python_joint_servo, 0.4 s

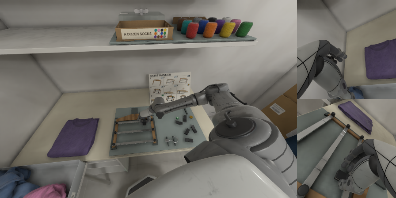R joints 39 61 -77 109 63 -27 -10, 522 -218 810, 1 1 -100, 38 92 1, 28, tips 15 29 134, 26 73 136, 7 72 136, -11 44 67. L joints 1 76 13 136 65 -82 42, 496 449 1171, 0 0 -100, -100 0 0, 104, tips 9 10 133, 25 -112 135, 6 -113 135, -11 -113 131. Torso joints 835. Base. Head -29 46. Camera 126 -38 1535, 61 -33 -72, -48 -88 0
right.servo_j([0.683, 1.061, -1.349, 1.894, 1.100, -0.463, -0.180])
right.gripper.move(0.028)
right.move_thumb(0.015, 0.029, 0.134)
right.move_index(0.026, 0.073, 0.136)
right.move_middle(0.007, 0.072, 0.136)
right.move_ring(-0.011, 0.044, 0.067)
left.servo_j([0.022, 1.334, 0.223, 2.367, 1.134, -1.431, 0.733])
left.gripper.move(0.104)
left.move_thumb(0.009, 0.010, 0.133)
left.move_index(0.025, -0.112, 0.135)
left.move_middle(0.006, -0.113, 0.135)
left.move_ring(-0.011, -0.113, 0.131)
torso.move(0.835)
base.move(0.000, 0.000, 0.000)
head.move(-0.499, 0.798)

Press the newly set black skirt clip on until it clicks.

right.servo_j([0.739, 1.012, -1.362, 1.818, 1.185, -0.471, -0.234])
right.move_ring(-0.011, 0.044, 0.070)
left.servo_j([0.022, 1.334, 0.224, 2.368, 1.134, -1.432, 0.734])
